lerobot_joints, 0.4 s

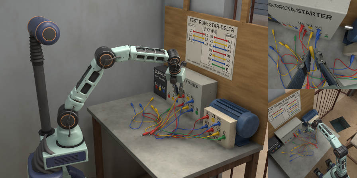R joints 9 29 4 72 21 63 -56, 670 30 211, 32 32 -89, 69 -72 -1, 12. Torso joints 214. Base. Camera -121 -1508 949, 29 87 -38, 95 -32 -1
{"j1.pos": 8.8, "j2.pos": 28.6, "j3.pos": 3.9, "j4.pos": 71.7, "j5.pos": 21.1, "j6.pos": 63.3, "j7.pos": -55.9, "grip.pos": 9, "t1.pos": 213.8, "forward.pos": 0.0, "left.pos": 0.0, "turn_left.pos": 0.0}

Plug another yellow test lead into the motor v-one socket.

{"j1.pos": 14.6, "j2.pos": 30.3, "j3.pos": 0.7, "j4.pos": 69.6, "j5.pos": 22.0, "j6.pos": 62.8, "j7.pos": -53.9, "grip.pos": 0, "t1.pos": 213.8, "forward.pos": 0.0, "left.pos": 0.0, "turn_left.pos": 0.0}
